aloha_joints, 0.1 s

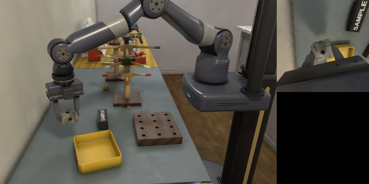R joints -24 69 39 0 71 -93, 648 256 909, 1 0 -100, -89 -46 -1, 53. Torso joints 550. Base. Camera 462 1009 1323, -7 -91 -40, -100 7 1
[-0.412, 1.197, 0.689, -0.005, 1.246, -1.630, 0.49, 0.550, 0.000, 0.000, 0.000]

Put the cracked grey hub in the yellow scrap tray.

[-0.477, 1.124, 0.800, -0.005, 1.209, -1.685, 0.40, 0.550, 0.000, 0.000, 0.000]
